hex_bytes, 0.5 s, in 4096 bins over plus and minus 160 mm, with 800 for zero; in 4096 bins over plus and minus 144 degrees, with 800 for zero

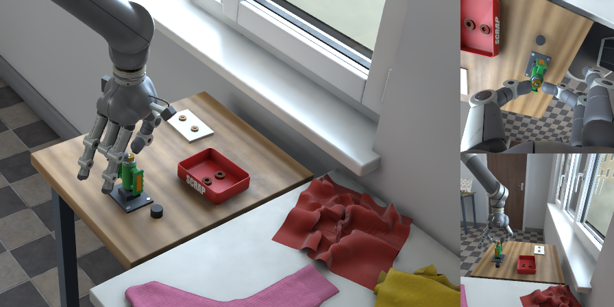R -124 895 1156, 0 100 0, -58 1 -81, 16, tips 0 -21 159, 30 95 177, 0 18 161, -30 96 176. Base. Camera 1007, 5 60 80, 100 -8 0

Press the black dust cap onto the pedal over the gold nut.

AC67F69807F87FF7B3C738007D37FA80092A73480083E7F980091E742800800800
